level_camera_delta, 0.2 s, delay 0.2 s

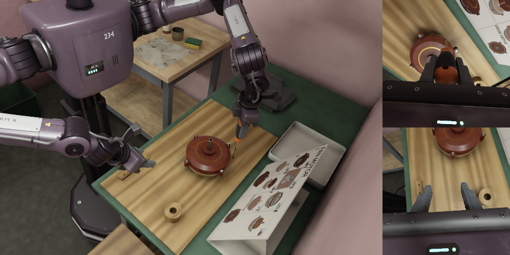R -88 713 540, 47 74 47, 70 1 -71, 52. L 225 674 647, 0 100 0, 6 0 -100, 33. Base. Camera 924, 6 72 69, 100 -8 0

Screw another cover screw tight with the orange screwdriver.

R500500500 L509501537500402500490 B500500500
